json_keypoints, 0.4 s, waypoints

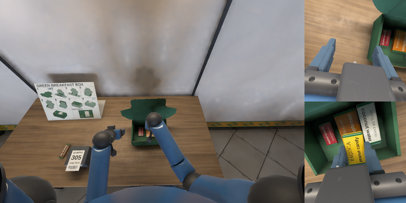R 460 -7 133, 24 1 -97, -7 -100 -3, 37. L 421 215 180, 54 3 -84, 7 -100 1, 78. Base. Camera 106 0 880, 62 0 -79, 0 -100 0
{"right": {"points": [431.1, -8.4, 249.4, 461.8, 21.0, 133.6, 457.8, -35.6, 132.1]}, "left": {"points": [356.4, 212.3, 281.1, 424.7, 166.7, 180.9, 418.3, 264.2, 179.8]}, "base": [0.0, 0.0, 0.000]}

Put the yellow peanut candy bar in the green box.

{"right": {"points": [447.7, 18.0, 245.6, 480.2, 29.0, 130.2, 481.1, 9.0, 130.3]}, "left": {"points": [356.1, 212.5, 281.2, 424.4, 166.8, 181.0, 418.0, 264.3, 179.8]}, "base": [0.0, -0.1, 0.000]}
